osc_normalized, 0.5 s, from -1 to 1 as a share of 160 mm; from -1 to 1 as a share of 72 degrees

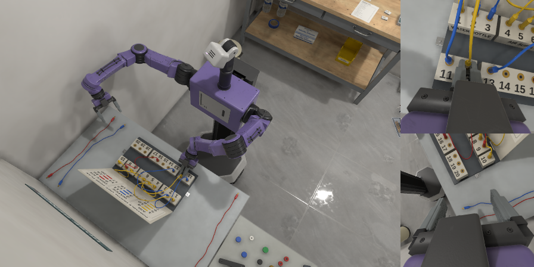R 472 -448 1091, 14 51 -85, 97 -26 0, 93. L 465 36 909, 68 5 -73, 8 -100 1, 11. Base. Camera 829 405 2477, -36 -25 -90, -59 81 1

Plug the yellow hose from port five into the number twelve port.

[0.000, 0.000, 0.000, 0.000, 0.000, 0.000, -0.99, -0.002, -0.006, 0.061, 0.000, -0.016, 0.000, 0.54, 0.000, 0.000, 0.000]
